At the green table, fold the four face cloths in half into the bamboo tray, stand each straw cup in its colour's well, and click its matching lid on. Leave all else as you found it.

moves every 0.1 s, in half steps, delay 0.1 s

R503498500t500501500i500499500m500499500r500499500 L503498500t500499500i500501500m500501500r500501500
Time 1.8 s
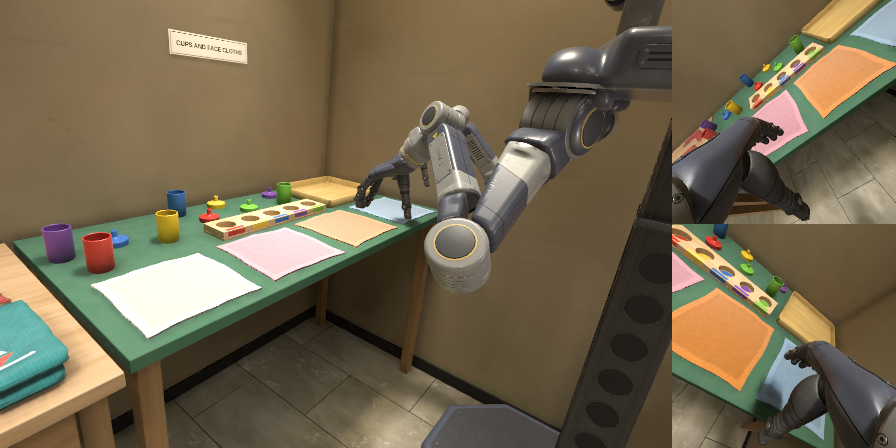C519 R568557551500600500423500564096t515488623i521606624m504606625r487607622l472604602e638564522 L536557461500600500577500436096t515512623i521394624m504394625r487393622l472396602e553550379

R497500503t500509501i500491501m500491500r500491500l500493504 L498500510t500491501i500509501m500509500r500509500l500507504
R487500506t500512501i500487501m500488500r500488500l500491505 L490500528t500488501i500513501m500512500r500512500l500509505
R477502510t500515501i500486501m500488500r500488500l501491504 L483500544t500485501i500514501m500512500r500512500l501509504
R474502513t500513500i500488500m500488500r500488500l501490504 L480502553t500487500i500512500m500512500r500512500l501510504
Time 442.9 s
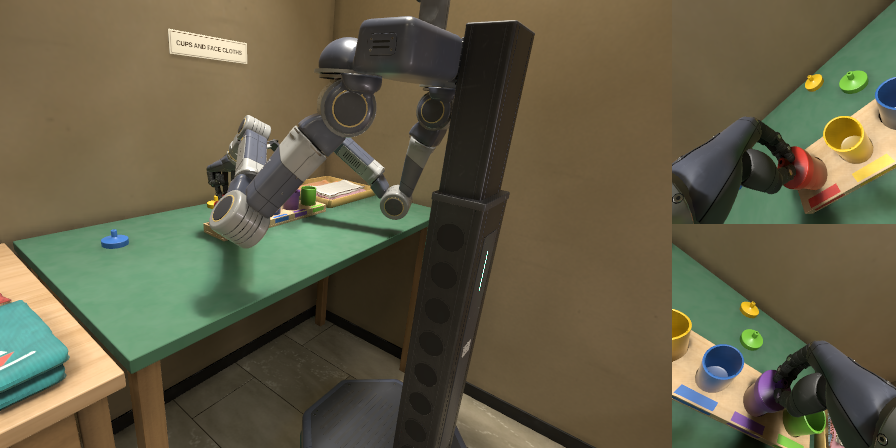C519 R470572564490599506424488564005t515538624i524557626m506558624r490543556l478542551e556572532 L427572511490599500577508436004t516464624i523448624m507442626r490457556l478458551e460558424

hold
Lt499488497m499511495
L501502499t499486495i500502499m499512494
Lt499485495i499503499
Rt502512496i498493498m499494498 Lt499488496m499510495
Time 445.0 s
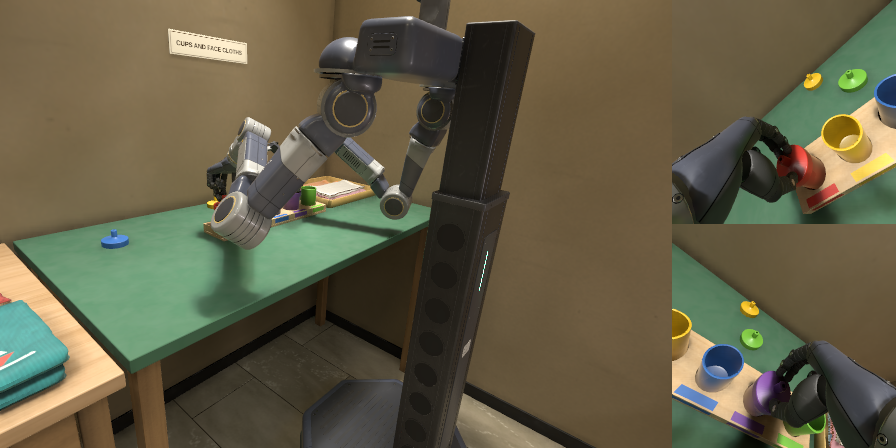C519 R470572564490599506424489564024t516527623i523566625m506567624r490540564l478539557e556572532 L427573511490599499577507436017t516468622i523436624m506436623r490459563l479460557e460558424

Rt499496501 Lr500500502l500500502
R501496499500500500500t499493502r500500502l500500502 L503494500r500500502
R501482499500500497500t499495501r500500501 L501480499500502497500t500506501r500500501l500501501
R500466500t500496501 L499466499500502494500
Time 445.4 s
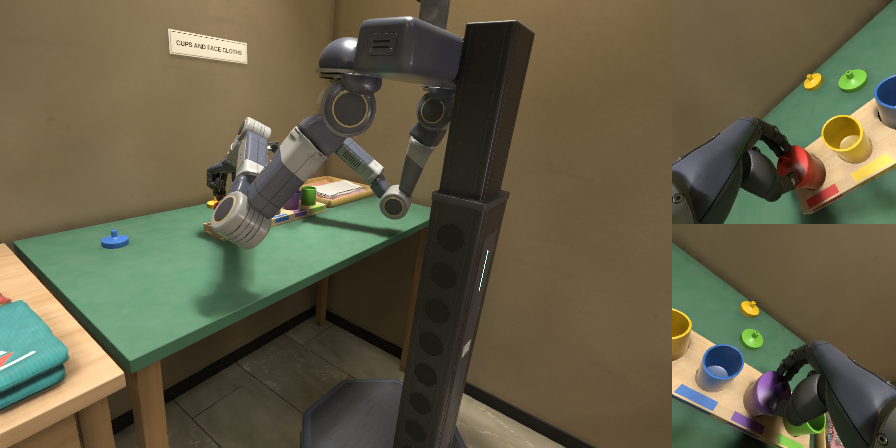C519 R470571564491599506424490564032t515524624i524570625m506570625r490540566l478539559e555571533 L427571511491600500576507436031t515476624i523430626m506430625r490460566l479460559e459557425

R499462501500500497500t500499500 L496462498499500493500t500501500
R496468501499500496500e473484524 L493466495499500493500
R490478504t500501500e474484525 L482474486500498494500
R483484505497498497500e475484520 L469480477502498493500e485484486
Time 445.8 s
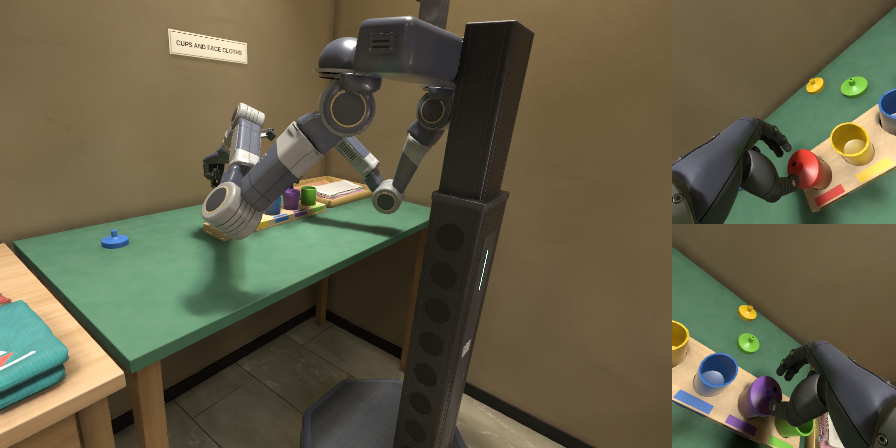C519 R468564565494600505423492564033t515523624i524570625m506570625r490540566l478539559e549568537 L425564510496600499577503436032t515477624i523430626m506430625r490460566l478461560e454553426

R473488508497494497500 L454486466500498494500e490484477
R463490509497492497500 L443488457502496496500e494486476
R463496509499494499500 L441494458500494497500
R464500508499494499500 L440498463500494500500
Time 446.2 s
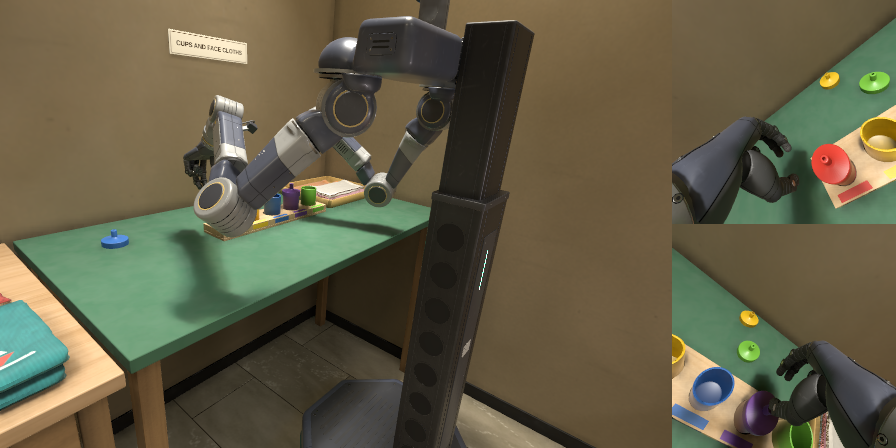C519 R461563566496600503420495560033t515523625i524570625m506570625r490540566l478539559e542564541 L413562502500600500579500438032t515477624i523430626m506430625r490460566l478461560e453550421

R465502509499494499500 L438502464500494500500
R464504508499494499500 L436506464500494500500
R463510506499496499500 L431510465500494500500
R461512505499496499500 L430512466501494501500e492486488
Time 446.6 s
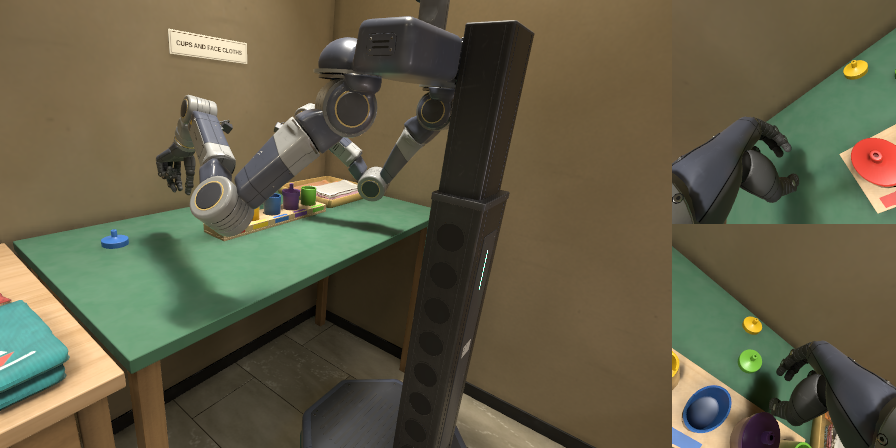C519 R453564568498600502418497557033t515523625i524570625m506570625r490540566l478539559e538561543 L400563495500600500581500441032t515477624i523430626m506430625r490460566l478461560e453549419

R463516506499494499500 L430516466501494501500
R463518506499494499500 L432518469499494501500
R464520505 L435520472499494501500
R467520505499496501500 L439522474501494501500
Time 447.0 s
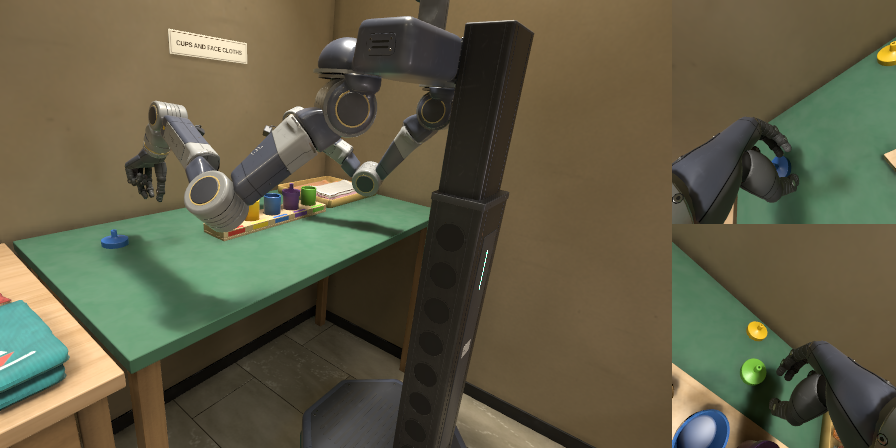C519 R443568569500600501416499554033t515523625i524570625m506570625r490540566l478539559e533557544 L382568487501600499584499446032t515477624i523429626m506430625r490460566l478461560e450546417

R468522507499496501500 L443524475501494501500
R470524505500496500500 L447526477
R473528503 L453528477500496503500
R474532504500498500500 L459530481
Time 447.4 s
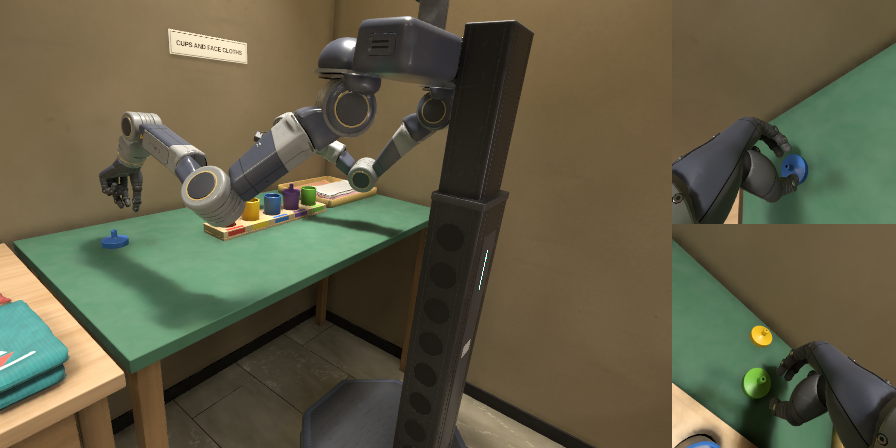C519 R437573570500600500414500551033t515523625i524570625m506570625r490540566l478539559e530554545 L371573482500600500585500448032t515477624i523429626m506430625r490460566l478461560e449545418

R478540506500498500500 L466538482500498500500e493492507
R483544505500498503500 L472544487500498500500
R490542501500498503500 L485544492
R499540499 L497540497
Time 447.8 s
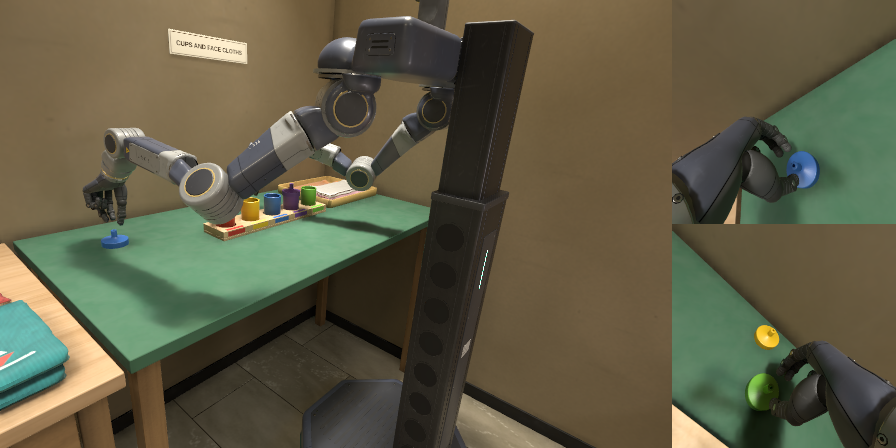C519 R432583571500600500414500550033t515523625i524570625m506571625r490540566l478539559e529553544 L363583479501600500586499450032t515477624i523429626m506430625r490460566l478461560e448544420

R503538500 L501536499
R503534500 L503532500
R503518500 L504520502
hold
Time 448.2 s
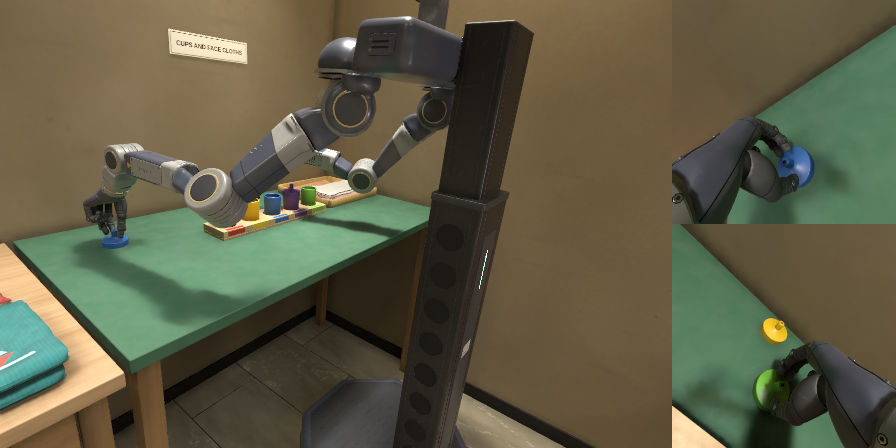C519 R431591571500600500413500550033t515523625i524570625m506571625r490540566l478539559e530555543 L363591479500600500586500450032t515477624i523429626m506430625r490460566l478461560e449546421

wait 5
L503496500
hold
hold
hold
Rt500505500i500495500m500496501 L500498497t500495500i500507500m500505500
R504500499
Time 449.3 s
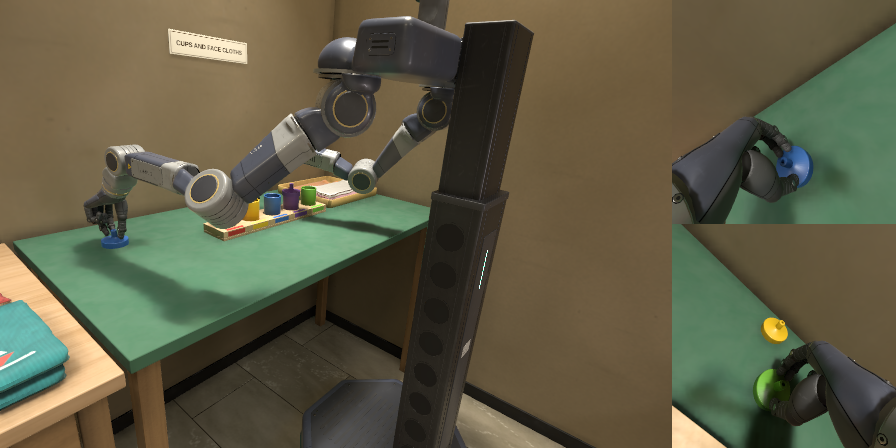C519 R431591571500600500413500550032t515523625i524570625m506570625r490540566l478539559e530555543 L363591479500600500586500450032t515477624i523430626m506430625r490460566l478461560e450546421

Rt500505500i500495500m500495500 L501496499t500495500i500507499m500505500
Rt500505500i500495500m500494500 Lt500496500i500507499m500505500
Rt500505500i500495500m500494500 Lt500496500i500506500m500505500
Rt500505500i500494500m500494500 L503498500t500496500m500505500
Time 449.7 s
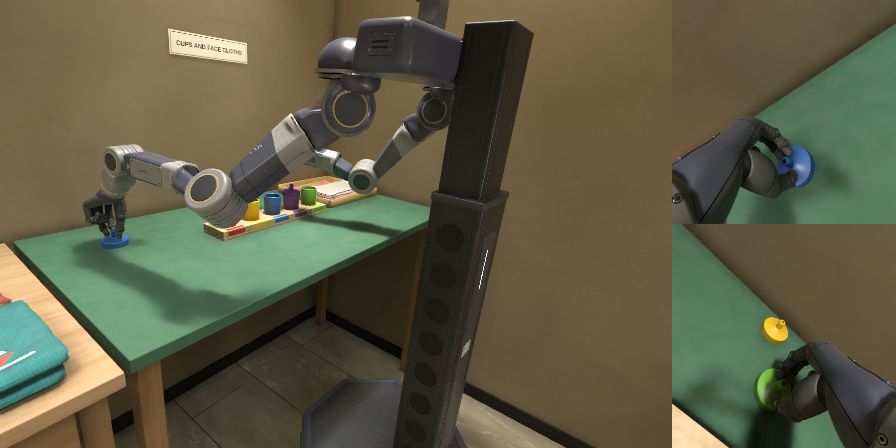C519 R432591571500600500413500550019t515530625i524563626m506563626r490540566l478539559e530555543 L363591478500600500586500450017t515471624i523440625m506437625r490460566l478461560e450546421

Rt500505500i500494500m500494500 Lt500496500i500505500m500505500
Rt500505500i500494500m500494500 Lt499496500i500506500m500505500
Rt500505500i500494500m500494500 Lt499495500i500506500m500505500
Rt500502499i500498499m500498499 Lt500501500i500500499m500505500
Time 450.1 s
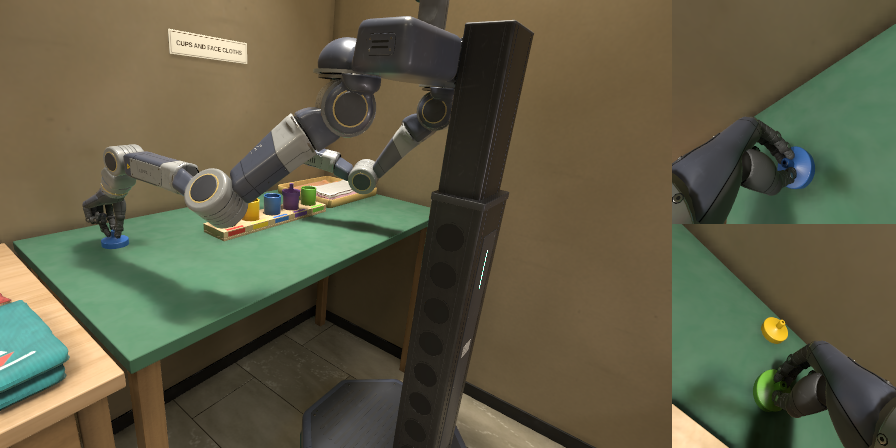C519 R432591571500600500413500550008t515534625i524557626m506557626r490540566l478539559e530555543 L363591478500600500586500450008t515467625i524445626m506443626r490460566l478461560e449546421

Rt501509497i499496498m500496498r500500499 Lt501496499i500503499m500501499
Rt502516494i498493497m499494496r500500497l501500497 Lt502489497i499506498m500503498r500500498l501499498
Rt502519493i498491497m499492496 Lt501484495i498508498m500504497r500500497
Rr500500497 Lt501486495m500505497l501499497
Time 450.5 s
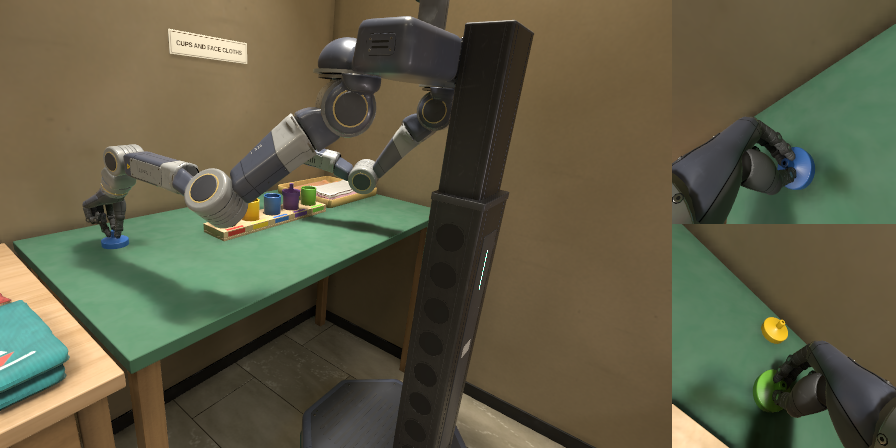C519 R432591571500600500413500550005t515536624i524557626m506555625r490540564l479539558e530555543 L363591478500600500586500450006t515466625i524446626m506444625r490460565l479461559e449546421

Ri498490496r500500497l501501498 Lt501486496i498508497m500507497r500500497
R503498500l501501498 Lt502487496r500500497l500500498
R503494500i497490496r500500497l500501498 L503494500t502486496r500500497l500500498
R506480500500498500500 L504480502t502485495r500500497l500500498
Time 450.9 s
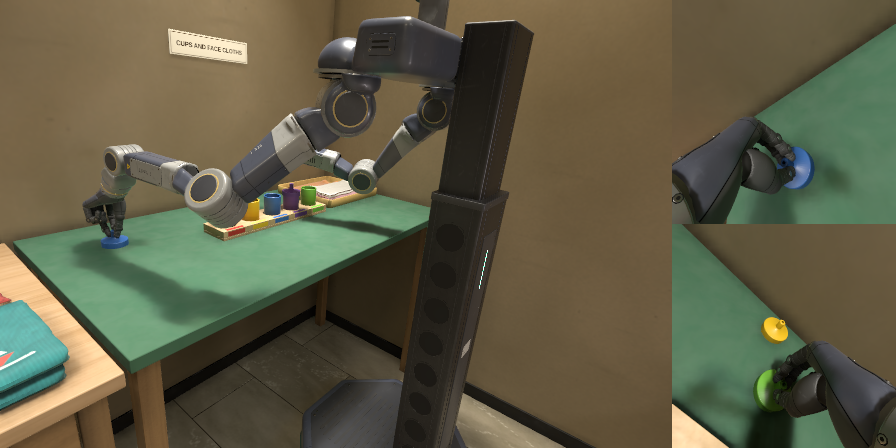C519 R432591571500600500413500550004t515536624i525556625m506555625r490540561l479540555e530555543 L363591478500600500586500450005t515466624i524447626m506444625r490460561l479460556e449546421

R510466502r500501497l500500498 L507466502i498508497l500499498
R512462505500498500500 L511460503500502500500r500499497l500499498
R514462504r500501498l500501498 L514460506t502484495l500499498
R517464507500498500500 L516462512500504500500m499508496l500499498
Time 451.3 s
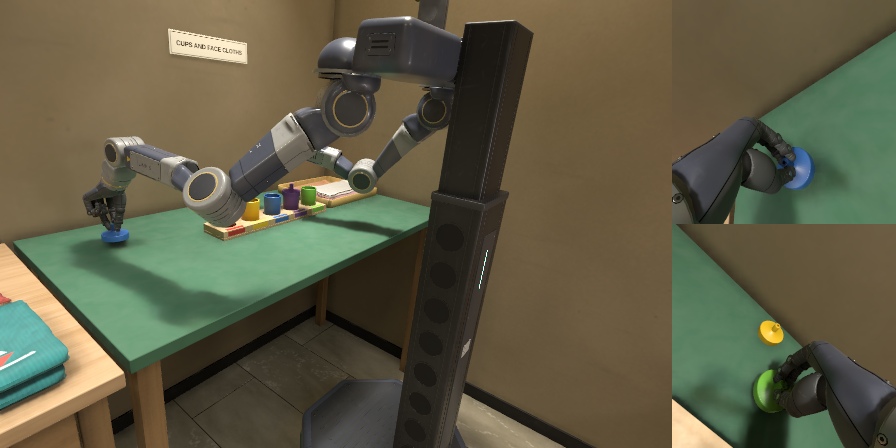C519 R433584572500600500413500549005t515536624i524556626m506555625r490541558l479540553e530555544 L364584479500600500586500449005t515465624i524447626m506444625r490459558l479459553e449545420

R522466510500496500500 L520464517i497509497r499499498e492488497
R528466513500496500500t503517494r499501499l500501499 L524464521500504500500t502484494
R532466515500496500500 L530462527500506500500t502483494r499499499l500500499
R536466519500494500500 L535464536500506500500i498510496r500499499
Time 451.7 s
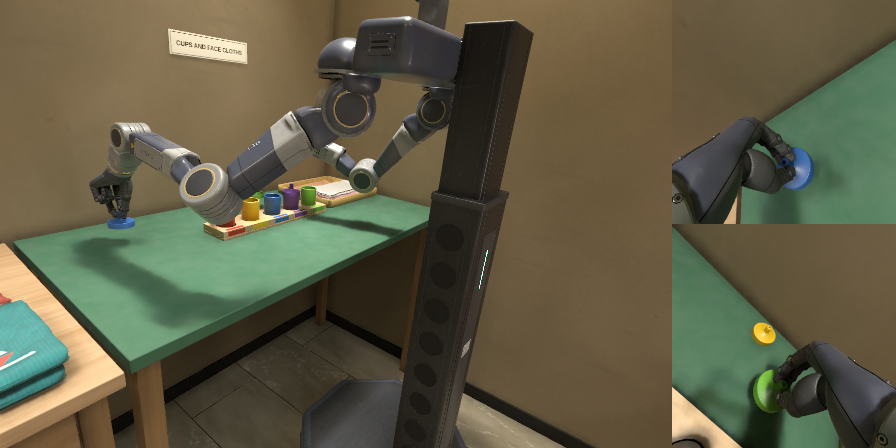C519 R438577574500600500412499547005t515536624i524556626m506555625r490542557l478542551e532556546 L368576483500600500584500446004t515465624i524447626m506444625r490458556l478458551e448543419

R540466521500494500500 L541464543500506500500
R543468524499494499500 L547468547500508500500m500509496r500499500
R544472522499494499500 L548470548500508500500t503482494
R541478519500496500500 L550476550500508500500e492494515
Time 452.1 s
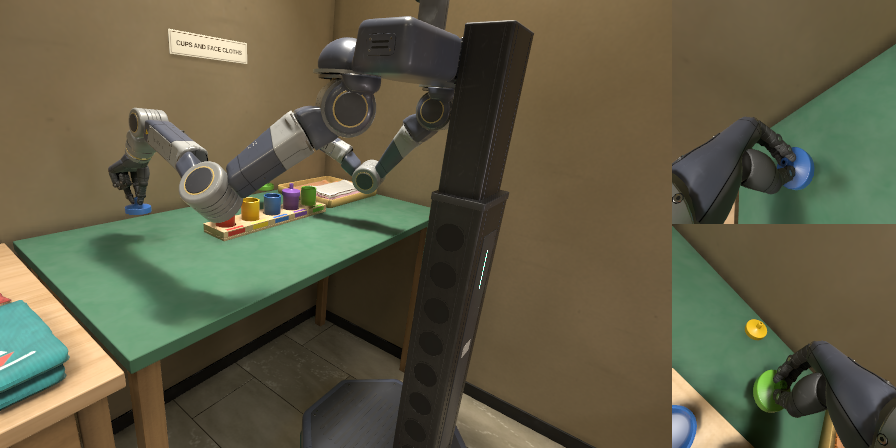C519 R445570578500600500410500543005t515536624i524556626m506555625r490542556l478542551e535556548 L376570491500600500582500443004t515465624i524448626m506444625r490457556l478458551e447543421

R539482516500496500500 L551480551500510500500e492494515
R536486513500496500500 L550484550500510500500e493496519
R535488512500496500500 L550486550500510500500
R532490509500496500500 L552488553500510500500
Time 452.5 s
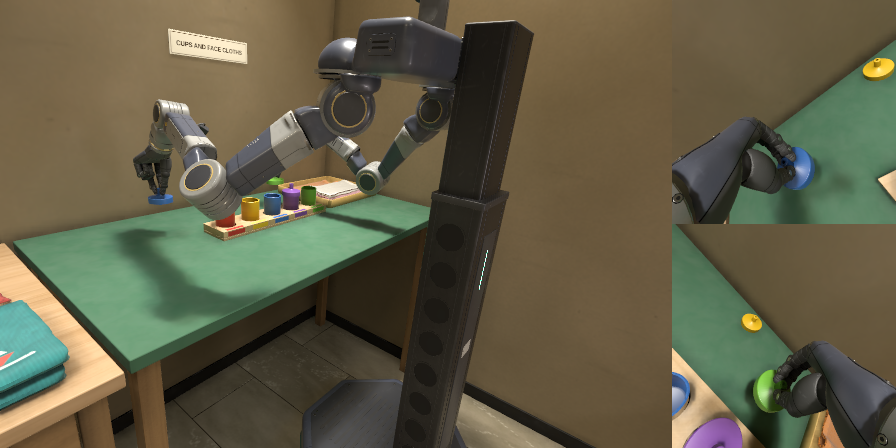C519 R454566582500600500408500540005t515536624i524556626m506555625r490542556l478542551e539558550 L387565504500600500577500436004t515465624i525448626m506444626r490457556l478458551e446543425

R532490509500496500500 L554490554500510500500
R532490509499496499500 L555490556500512500500
R531490507500496500500 L556490557500514500500
R529492506500496500500 L556490557500512500500e493490531
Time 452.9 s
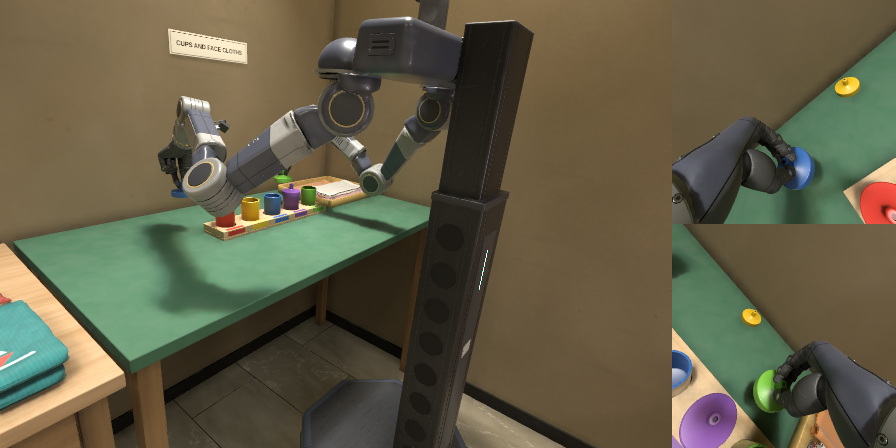C519 R461564584500600500407500537005t515536624i524556626m506555625r490542556l478542551e542560550 L399563516500600500571500430004t515465624i525448626m506444626r490457556l478458551e445543432

R529494506 L558490556501512499500
R530494503500498500500 L556492554501512499500
R528496502500496500500 L555494553500512500500
R527496503 L555494550500512500500
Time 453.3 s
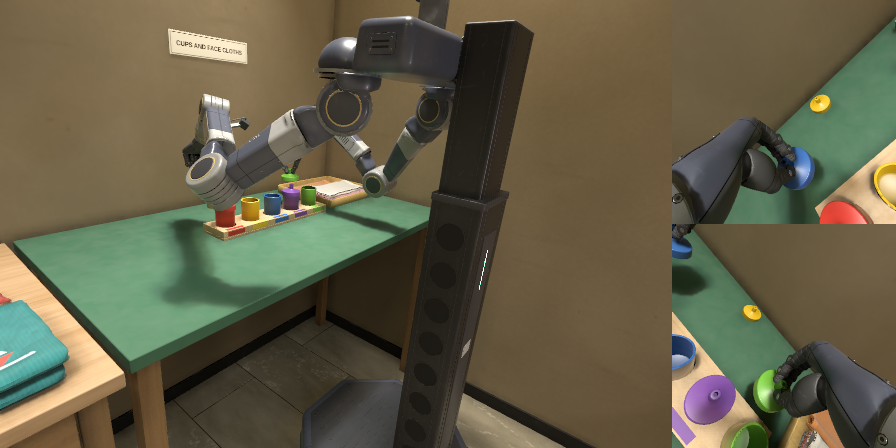C519 R466563585500600500406500535005t515536624i524556626m506555625r490542556l478542551e544561550 L410562527500600500565500424004t515465624i525448626m506444626r490457556l478458551e445542437

R527496500500498500500 L555496547500512500500
R526496499500498500500 L553496544500512500500e497490532
R524496497500498500500 L551496543500512500500e497490530
R523498496499498499500 L553498538500510500500e503496530
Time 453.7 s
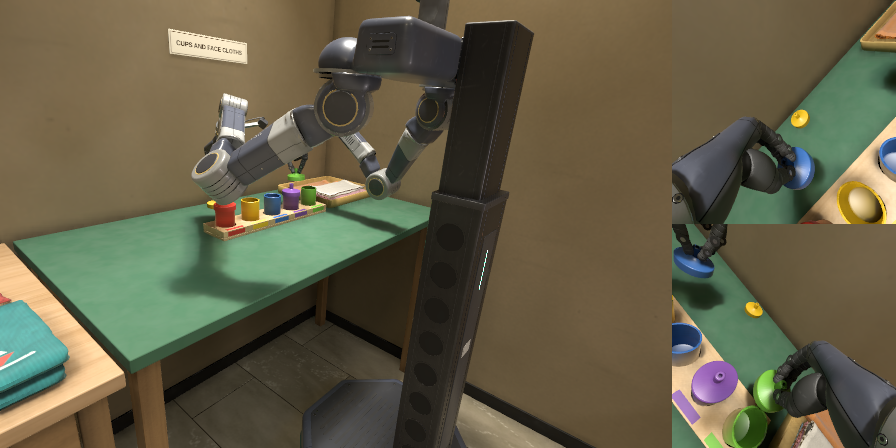C519 R472562585500600500406499533005t515536624i524556626m506555625r490542556l478542551e547562550 L421561538500600500558500419004t515465624i525448626m506444626r490457556l478458551e444541445

R523500496499498499500 L556500533500510500500e506500527
R522500494500498500500 L561500526500510500500e507502523
R523500493 L561500521501508499500e507504520
R522500491500498500500 L559500515503508500500e507504517
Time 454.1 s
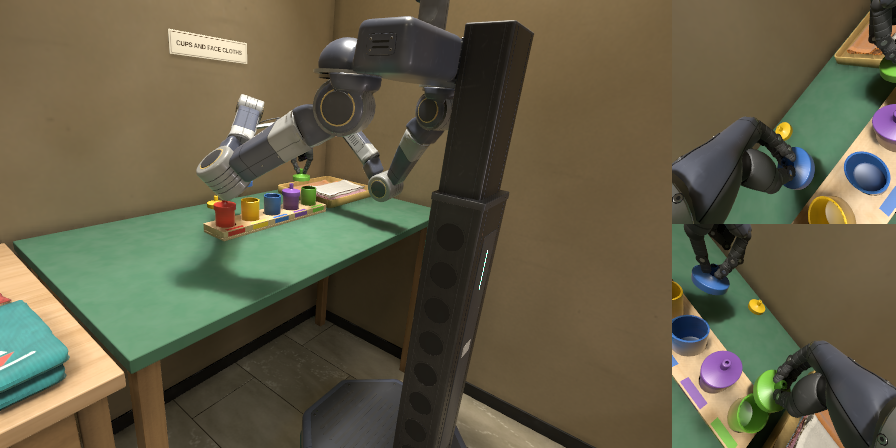C519 R477563584500600500405500532005t515536624i524556626m506555625r490542556l478542551e550564549 L435561546500600500551500414004t515465624i525448626m506444626r490457556l478458551e446540452

R519500491 L557500510500508500500
R517502493 L552502504500506500500
R516502494 L545504500500504500500
R514504495 L540506497500504500500
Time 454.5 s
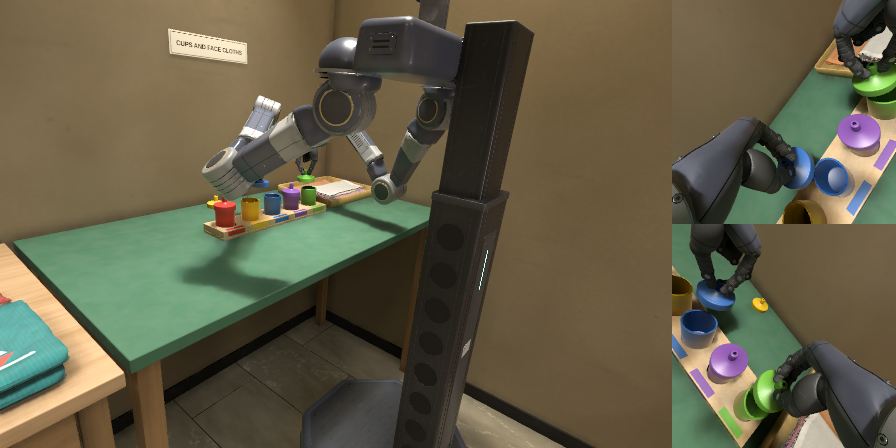C519 R480563583500600500405500531005t515536624i524556626m506555625r490542556l478542551e552565547 L446562548500600500547500412004t515465624i525448626m506444626r490457556l478458551e447542454

R513508494 L534512493500504500500
R510512494 L532518491
R509512495 L526516490500502500500
Ri497489496r500501499 L513508494
